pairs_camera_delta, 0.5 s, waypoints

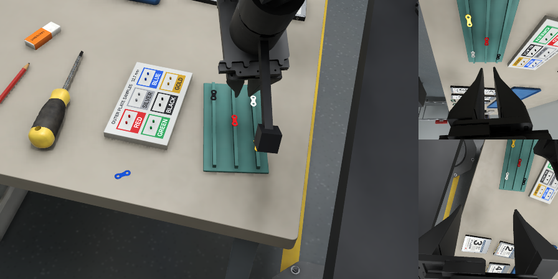R 163 -207 639, -21 74 63, -97 -11 -20, 75. L 44 -63 637, -12 18 98, -99 7 -13, 15. Camera 548, 6 -63 -77

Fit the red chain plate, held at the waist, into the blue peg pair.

L: position x=-5 y=+13 z=+42 rotation rx=-1.4 ry=+3.2 rz=+8.1
